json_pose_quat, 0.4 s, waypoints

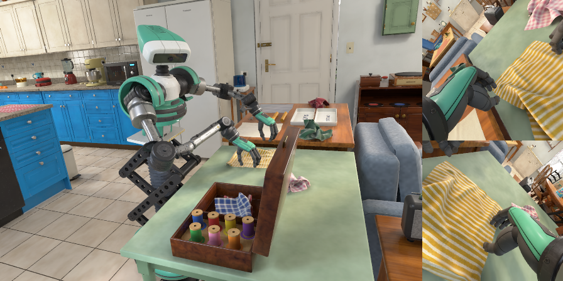R 477 -47 15, 1 0 -100, 99 10 1, 48, tips 15 15 124, 21 78 125, 4 79 125, -12 79 122, -28 81 110. L 525 158 67, 0 1 -100, -97 22 0, 19, tips 15 -30 124, 21 -64 125, 4 -64 125, -12 -64 121, -27 -66 109. Base. Camera 812 -1269 564, -37 87 -32, 93 36 -9
{"right": {"position": [0.477, -0.047, 0.015], "rotation": [0.005, 0.670, 0.742, 0.003], "gripper": 0.048, "thumb": [0.015, 0.015, 0.124], "index": [0.021, 0.078, 0.125], "middle": [0.004, 0.079, 0.125], "ring": [-0.012, 0.079, 0.122], "little": [-0.028, 0.081, 0.110]}, "left": {"position": [0.525, 0.158, 0.067], "rotation": [0.002, -0.623, 0.782, 0.002], "gripper": 0.019, "thumb": [0.015, -0.030, 0.124], "index": [0.021, -0.064, 0.125], "middle": [0.004, -0.064, 0.125], "ring": [-0.012, -0.064, 0.121], "little": [-0.027, -0.066, 0.109]}, "base": [0.000, 0.000, 0.000]}

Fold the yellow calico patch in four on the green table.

{"right": {"position": [0.476, -0.047, 0.012], "rotation": [0.006, 0.670, 0.742, 0.003], "thumb": [0.017, 0.014, 0.125]}, "left": {"position": [0.474, 0.157, 0.079], "rotation": [0.000, -0.509, 0.861, 0.004], "gripper": 0.020, "ring": [-0.012, -0.065, 0.121], "little": [-0.028, -0.067, 0.109]}}
